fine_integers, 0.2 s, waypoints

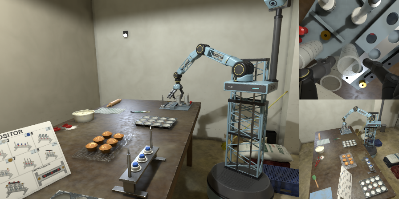R -63 -815 96, 0 0 -100, 91 -41 0, 65, tips 0 -45 176, 30 124 157, 0 43 178, -30 125 157. Base. Camera 1858 661 566, -68 -70 -20, -71 70 -3
-6264,-81543,9599,26395,17009,43,6497,0,-4483,17615,3034,12448,15694,0,4344,17797,-3034,12484,15683,0,0,0

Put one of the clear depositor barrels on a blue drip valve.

-6265,-81530,9611,26395,17009,44,5671,0,-3933,17615,3034,12430,15697,0,3844,17797,-3034,12453,15706,3,0,-2
